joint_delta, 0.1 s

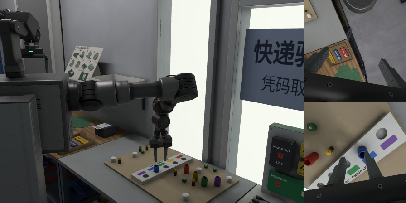R joints 48 100 -81 118 -58 -9 106, 238 -585 110, 0 0 -100, 0 100 0, 39. L joints 159 -5 -137 93 -28 66 -164, 456 28 540, 0 0 -100, 0 100 0, 110. Torso joints 810. Base. Camera -973 -303 737, 95 -19 -25, -19 -98 0

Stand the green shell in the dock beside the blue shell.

R501548460449548548411505 L500498499496500503499500 T498 B500500500
